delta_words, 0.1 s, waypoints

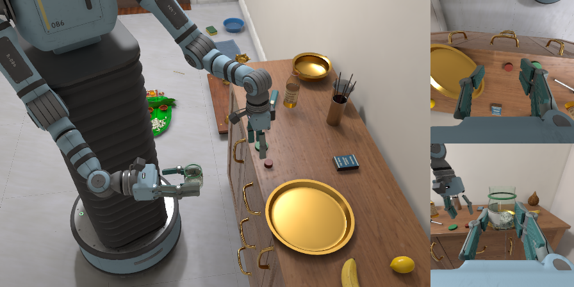R -61 815 622, 100 0 5, 5 0 -100, 46. L 131 905 823, 9 99 -9, -21 11 97, 68. Camera 1022, 0 74 68, 100 0 0

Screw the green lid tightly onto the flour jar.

R right 0 close 7 L right 13 down 27 away 48 tipaway 2 ccw 15 tipleft 3
